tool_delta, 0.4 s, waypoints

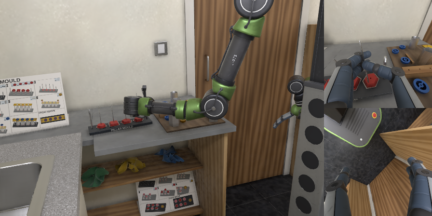R 597 560 1158, -26 95 17, -87 -30 38, 126, tips 0 -75 146, 12 74 147, -12 74 147. L -123 402 1261, -21 22 95, 97 13 18, 0, tips 0 -21 124, 12 -24 149, -12 -24 149. Base. Camera 1384, -2 33 94, 100 6 0

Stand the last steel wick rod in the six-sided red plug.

R500500500t500500500i500500500m500500500 L494502512500505499501t500499499i500504500m500504499 B500500500
